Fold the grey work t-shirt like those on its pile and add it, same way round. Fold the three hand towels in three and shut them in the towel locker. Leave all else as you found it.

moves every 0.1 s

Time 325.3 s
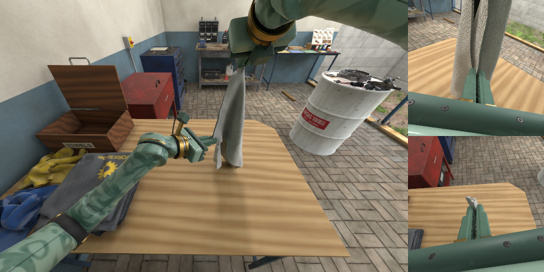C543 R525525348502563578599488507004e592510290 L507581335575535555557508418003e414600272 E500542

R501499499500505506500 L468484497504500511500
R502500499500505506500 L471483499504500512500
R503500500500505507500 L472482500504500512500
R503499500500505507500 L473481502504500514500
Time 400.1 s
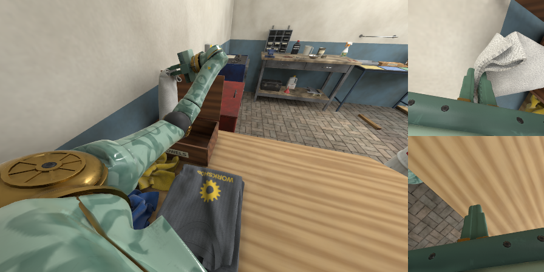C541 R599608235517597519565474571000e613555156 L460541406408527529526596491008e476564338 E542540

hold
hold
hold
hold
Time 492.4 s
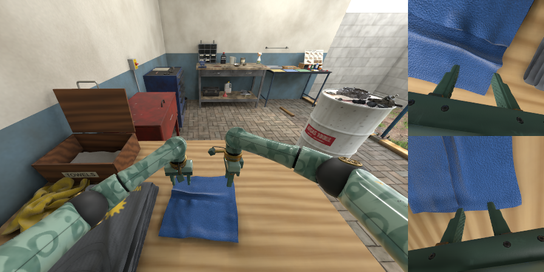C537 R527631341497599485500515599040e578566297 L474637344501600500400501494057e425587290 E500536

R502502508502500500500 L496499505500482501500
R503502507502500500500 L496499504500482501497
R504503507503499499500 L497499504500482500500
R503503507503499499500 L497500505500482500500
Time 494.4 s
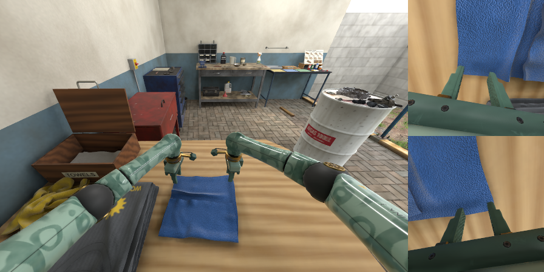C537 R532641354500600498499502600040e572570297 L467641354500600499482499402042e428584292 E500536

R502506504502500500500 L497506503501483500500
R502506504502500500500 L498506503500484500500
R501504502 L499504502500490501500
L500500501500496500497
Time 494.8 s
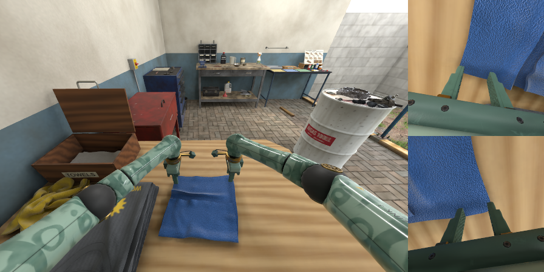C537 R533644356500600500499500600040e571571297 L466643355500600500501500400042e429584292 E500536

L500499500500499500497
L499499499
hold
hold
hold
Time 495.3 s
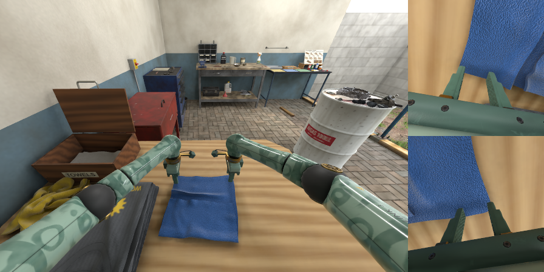C537 R533644356500600500499500600040e571572297 L466643355500600500501500400039e429584292 E500536

R500506499 L504506501
R500513498 L507512502
R500514498 L506512502
R500509499 L502508501
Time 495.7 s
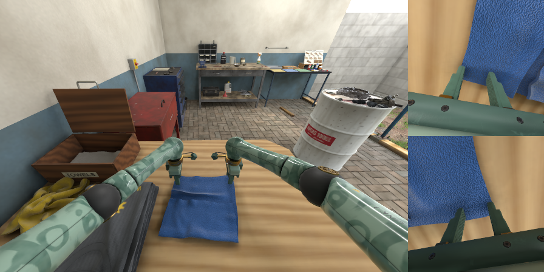C537 R532648355500600500499500600040e570574296 L468647356500600499501499400039e433584293 E500536

R500506500 L500506500
R500504500 L500505499
R500503500
hold
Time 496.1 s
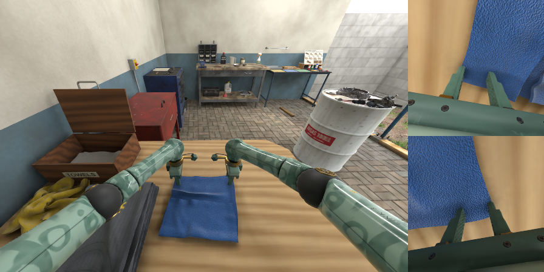C537 R533649356500600500499500600040e568574297 L468648357500600500501500400039e434584293 E500536

hold
R500502498500500500493 L500504497500500500494
R500502496500500500490 L500503496500500500490
R500502495500500500493 L500503495
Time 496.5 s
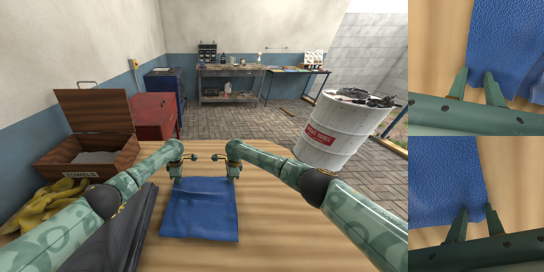C537 R532649354500600500499500600026e569574296 L468648356500600501501501400029e433585292 E500536

R501502495500500500490 L500503494499500500490
R501502495 L500503494
R501503496500500500493 L499503495500500500494
R500502495 L499503494
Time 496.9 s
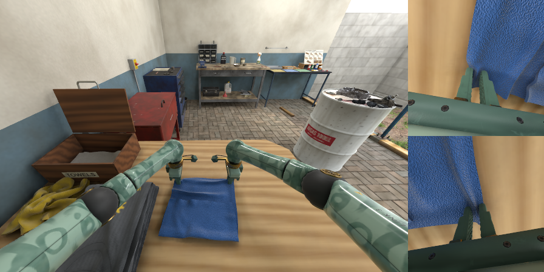C537 R532649353500600501499499600013e572575296 L468648354500600501501501400013e431586292 E500536

R500502495500500500496 L499503494499500500495
R501502495 L499503494
R501502496499501500497 L499503495
R501502496
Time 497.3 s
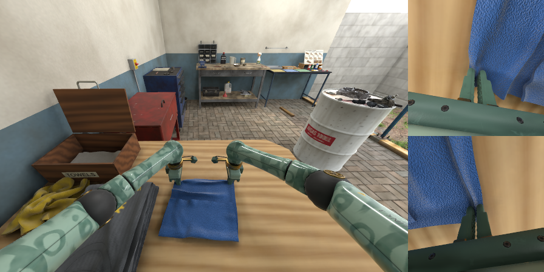C537 R532649351500600500499500600005e573575295 L468648352500600500501500400007e429587291 E500536

R501502498500500500503
hold
R501502499500500500495 L499503498500500500495
hold
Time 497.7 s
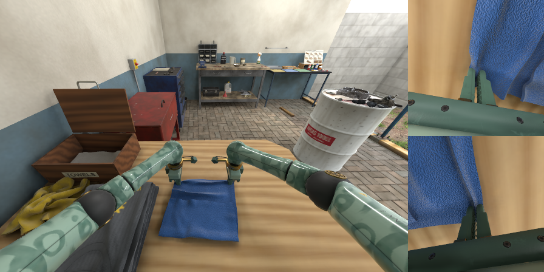C537 R532649351499600501499499600004e574575295 L468648352501600501501501400004e429587290 E500536

hold
L499503499499500501500
hold
hold
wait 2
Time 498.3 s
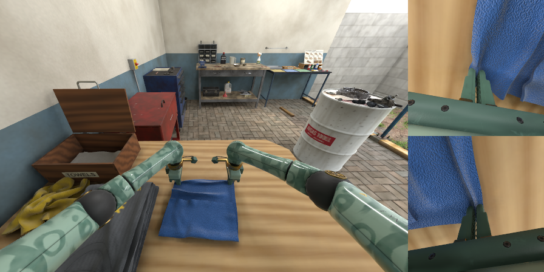C537 R532649351499600501499499600004e574575295 L468648352500600500501500400004e429587291 E500536

R501495498501500499500 L499496506501500500500
R500488497502500499500 L498489512502500500500
R500483496503500500500 L498482511504500500500
R500480493504499500500 L499480505505500501500
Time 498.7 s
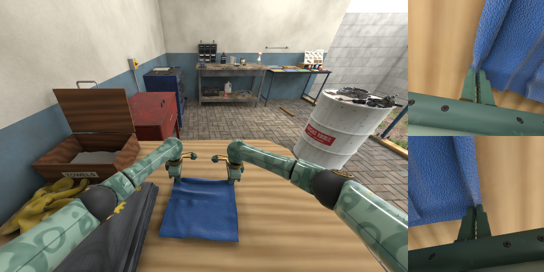C537 R532645350500600504500496600004e578573294 L468644355501600503501503400004e429585291 E500536

R500478488506499500500 L498478497507500501500
R500477485508500500500 L498476490509500501500
R499477480510500500500 L498476481510500500500
R499477476511500500500e526489493 L497478475510500500500
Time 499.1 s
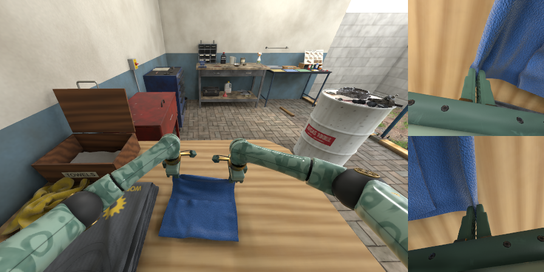C537 R532636344500599516499484599004e588570292 L467634352500599516501516401004e420587288 E500536

R499479472513500500500 L497480471512500501500
R499481468514500500500 L497481468515500501500
R499485465515500500500 L498484466516500501500
R499490465516501500500 L497489464516500501500e478513475
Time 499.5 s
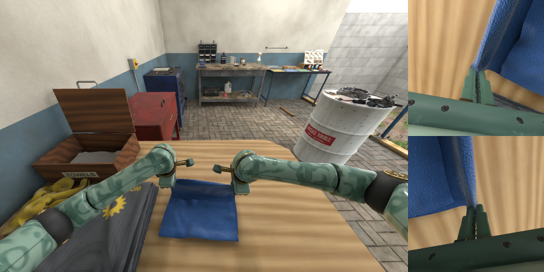C537 R531627331499593536499464593004e599568287 L466625339500593536501536407004e407591280 E500536

R499498466516501500500 L497498465516500501500
R498505467516500500500 L497505467516500501500
R497511468517500499500 L497512468517500501500
R498515471517501499500 L497515471517500501500
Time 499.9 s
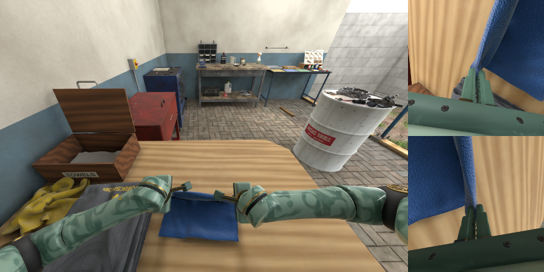C537 R529629317499582557499443582004e601575282 L465627324500582557501557418004e399597267 E500536

R498518475515503500500 L497518474516502501500
R498521479514504500500 L497521478515503501500
R499524483514505500500 L497524481514504500500
R499525486514505500500 L498525484513505500500
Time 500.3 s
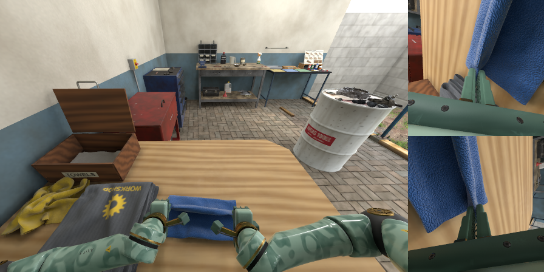C537 R528637308502568574503426568004e598588275 L464635315502568574498574432004e392600256 E500536

R499516491509503499500e490517491 L498516491509504500500
L499507496
hold
hold
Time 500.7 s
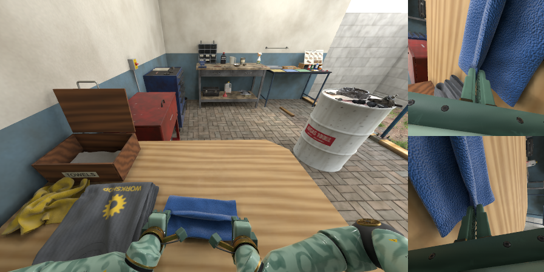C537 R528641306504562579504421562004e595593273 L464640312505562578496579438004e390600253 E500536

hold
R501497499493501501521 L499497500493500501521
R501494498485502501533 L499494500485501501532e500493513
R500495499482501501500 L500494500482501501500
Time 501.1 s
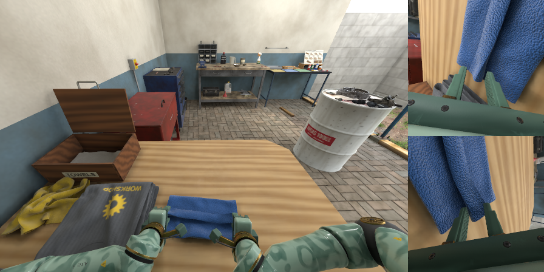C537 R528640306505570572505428569038e596591274 L464639312505570572495572431036e390599255 E500536

R499496500482500501511 L501496500482501501512
R499497501483500501500 L501498500482500501500
R500497501483500501512 L501498500482500501512
R500499501483500501500 L501499501482500501500
